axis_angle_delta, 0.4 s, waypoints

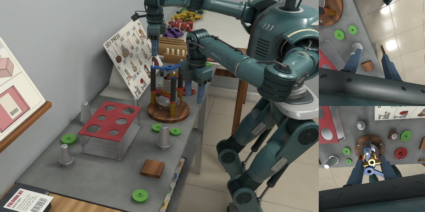R 532 -50 275, -1 -1 -100, -18 -98 1, 39. L 410 234 222, 0 0 -100, -57 82 0, 50. Base. Camera 598 1271 828, -5 -85 -53, -100 6 1

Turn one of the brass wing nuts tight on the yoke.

right position: 0.9 0.9 -1.3; rotation: 0.27 -0.79 -0.55 0.4; gripper: 3.1
left position: 0.0 -0.1 0.0
